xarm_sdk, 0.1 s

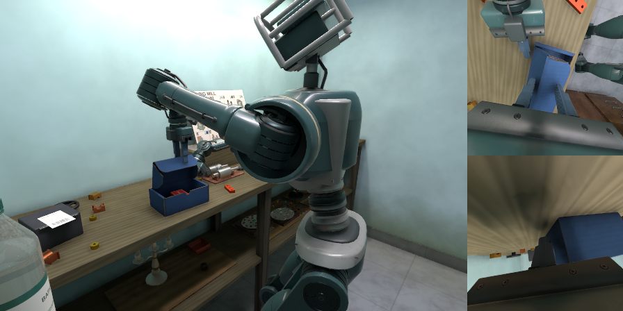R 535 -66 32, 3 79 -62, -100 4 0, 0. L 490 -19 172, -6 2 -100, -95 31 6, 40. Base. Camera -123 724 449, 45 -85 -27, -88 -47 0
right.set_servo_cartesian([534.8, -66.3, 31.5, 179.6, 52.0, -92.6])
right.set_gripper_position(0)
left.set_servo_cartesian([489.6, -18.9, 171.7, 176.5, 0.1, -108.0])
left.set_gripper_position(306)
base.move(0.0, 0.0, 0.0)

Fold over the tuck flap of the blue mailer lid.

right.set_servo_cartesian([534.9, -66.9, 31.5, 179.5, 52.0, -92.8])
right.set_gripper_position(2)
left.set_servo_cartesian([490.4, -19.1, 169.8, 176.6, 0.0, -108.1])
left.set_gripper_position(305)
base.move(0.0, -0.1, 0.0)
